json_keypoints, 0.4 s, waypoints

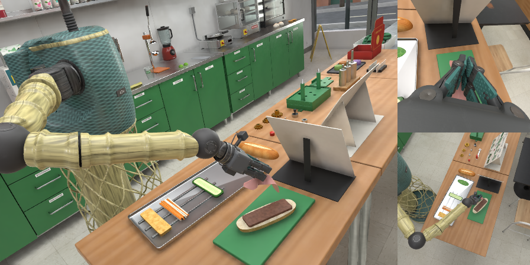R 863 -210 166, 53 48 -70, 67 -75 0, 3. Base. Camera 1084 -944 708, -45 78 -43, 89 41 -19
{"arm": {"points": [799.2, -267.3, 249.9, 855.2, -201.2, 166.1, 870.6, -218.5, 166.0]}, "base": [0.0, 0.0, 0.000]}

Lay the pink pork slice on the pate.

{"arm": {"points": [835.7, -296.9, 234.0, 886.0, -226.7, 150.0, 900.8, -240.1, 150.1]}, "base": [0.4, 0.0, 0.000]}
